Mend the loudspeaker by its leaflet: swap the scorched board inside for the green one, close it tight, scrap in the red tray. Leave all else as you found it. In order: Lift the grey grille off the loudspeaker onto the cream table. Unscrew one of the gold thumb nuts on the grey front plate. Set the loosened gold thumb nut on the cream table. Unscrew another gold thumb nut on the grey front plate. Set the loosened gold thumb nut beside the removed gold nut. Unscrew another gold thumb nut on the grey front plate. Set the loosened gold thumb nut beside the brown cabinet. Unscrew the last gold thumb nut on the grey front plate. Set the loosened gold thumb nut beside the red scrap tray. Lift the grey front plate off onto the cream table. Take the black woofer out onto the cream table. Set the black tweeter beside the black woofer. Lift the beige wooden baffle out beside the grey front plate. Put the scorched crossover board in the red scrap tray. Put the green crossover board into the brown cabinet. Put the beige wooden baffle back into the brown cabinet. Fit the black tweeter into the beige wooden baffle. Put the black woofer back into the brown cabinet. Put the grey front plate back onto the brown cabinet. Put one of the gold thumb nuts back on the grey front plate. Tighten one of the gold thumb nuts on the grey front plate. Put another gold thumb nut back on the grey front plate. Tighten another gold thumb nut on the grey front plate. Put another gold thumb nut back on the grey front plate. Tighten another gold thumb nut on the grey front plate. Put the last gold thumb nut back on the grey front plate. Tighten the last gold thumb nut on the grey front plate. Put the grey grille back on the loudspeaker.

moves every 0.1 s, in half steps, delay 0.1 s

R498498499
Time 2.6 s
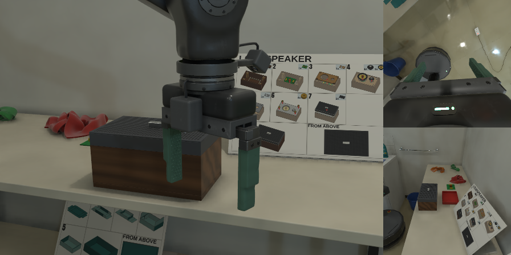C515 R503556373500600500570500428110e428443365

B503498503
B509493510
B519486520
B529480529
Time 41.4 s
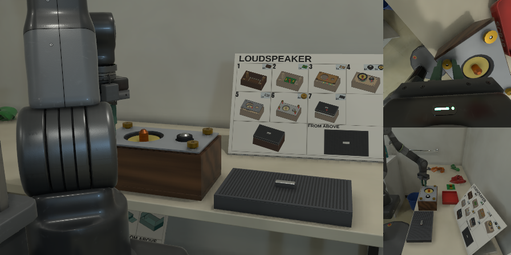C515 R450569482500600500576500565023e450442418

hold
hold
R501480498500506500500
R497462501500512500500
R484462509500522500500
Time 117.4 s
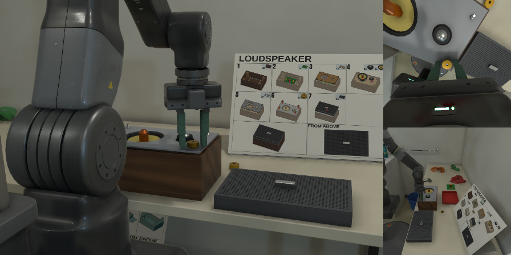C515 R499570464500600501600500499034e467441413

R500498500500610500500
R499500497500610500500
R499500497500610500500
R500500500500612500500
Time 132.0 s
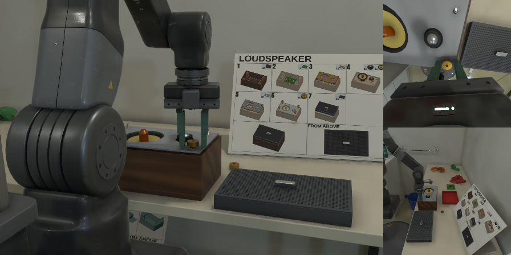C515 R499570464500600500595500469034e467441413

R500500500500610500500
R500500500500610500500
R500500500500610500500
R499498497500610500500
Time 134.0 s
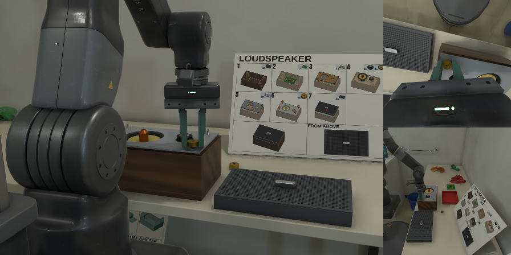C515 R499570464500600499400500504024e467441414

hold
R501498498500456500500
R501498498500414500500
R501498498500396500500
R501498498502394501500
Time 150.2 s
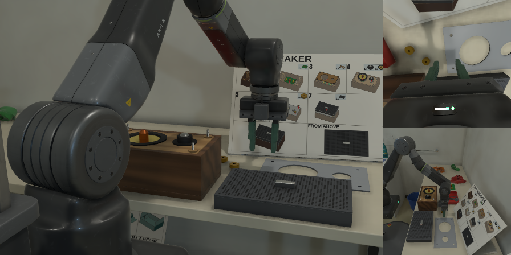C515 R539580499500600500594500466041e492462446

R434422489
R432424488
R422438487
R412458485
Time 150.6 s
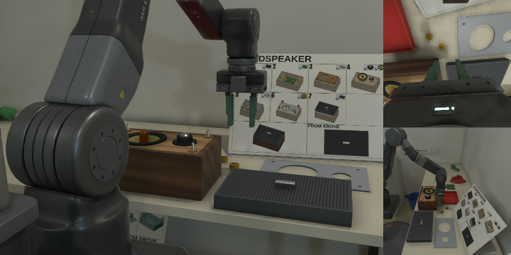C515 R524565497501600500594500466041e480452436

R404476482
R401488481
R398494482
R398496482
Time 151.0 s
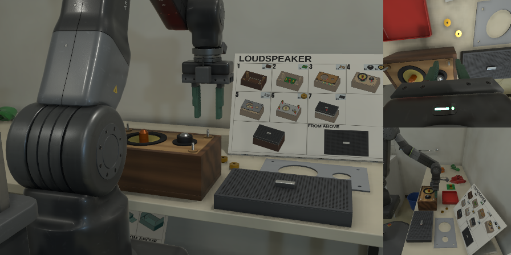C515 R503562493501600500594499466041e469446428

R398496482
R400496483
R404496482
R411496483
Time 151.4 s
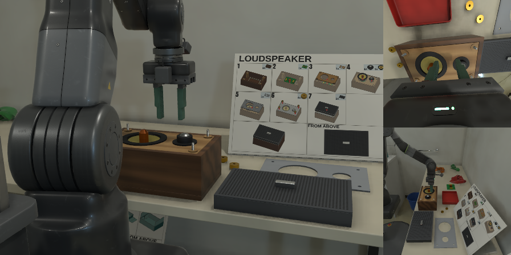C515 R482561490501600500594499466041e461443422

R431496486
R454496492
R478498496
hold
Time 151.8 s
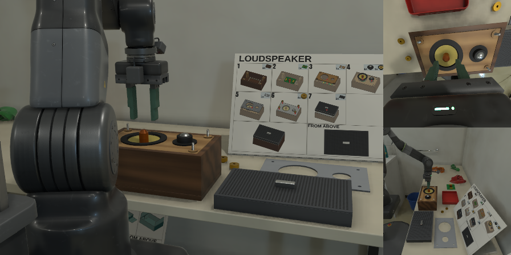C515 R471561488501600500594499466041e457442419

hold
R501498498
hold
hold
hold
R501500498
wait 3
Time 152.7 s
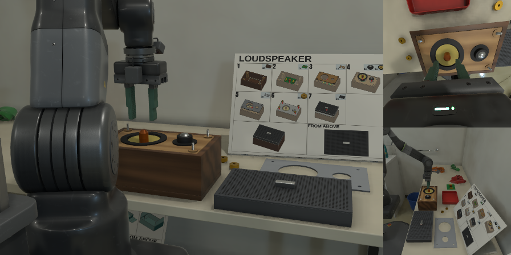C515 R471561488500600500594500466041e457442419

R501516498
R501534498
R501542498
R501540498
R501532498
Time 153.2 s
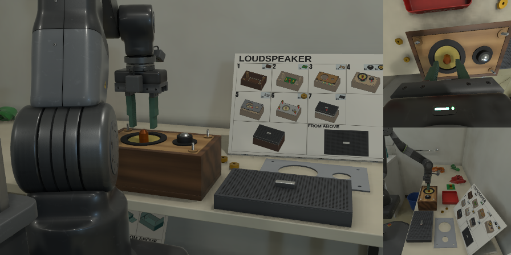C515 R471568488500600500594500466041e457444425

R500522500
R500510500
hold
hold
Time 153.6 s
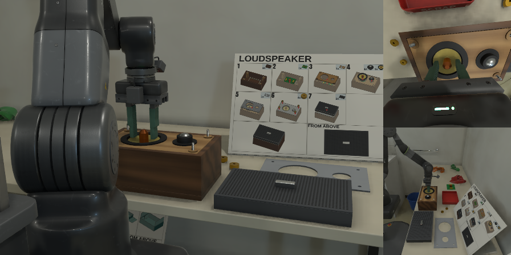C515 R471572488500600500594500466041e457445427

R501500498500500500460
hold
hold
hold
hold
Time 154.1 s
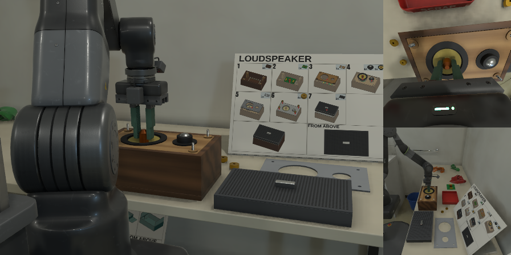C515 R471572488500600500594500466022e457445427

hold
R499498497
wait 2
R501498498
hold
R501494498
R501476498
R501450498
R501418498
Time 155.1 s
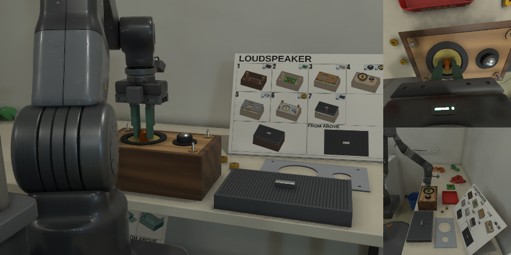C515 R471568488500600500594500466021e457444424

R498396499
R488394509
R475408521
R448446543
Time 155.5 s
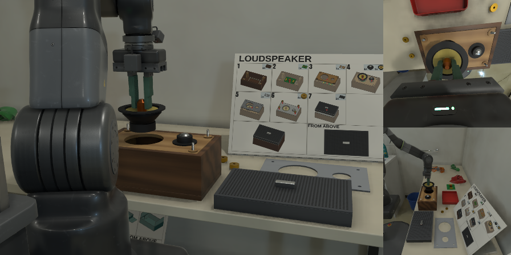C515 R468547490500600500594500466021e457440412

R427480561
R415500571
R415502571
R415502571
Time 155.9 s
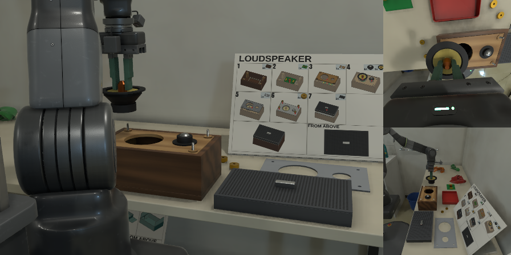C515 R452546505501600500594499466021e451444423

R415504569
R421520565
R427542561
R433558555
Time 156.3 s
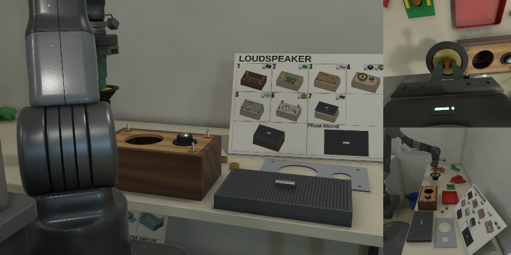C515 R436549517501600500594499466021e442451437

R437568552
R439572550
R439572550
R442570549
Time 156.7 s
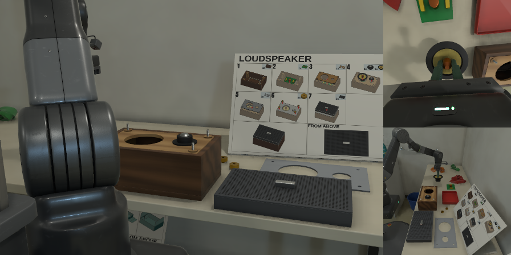C515 R421567531501600500594499466021e433463451

R446564544
R458550534
R470532523
R487514512
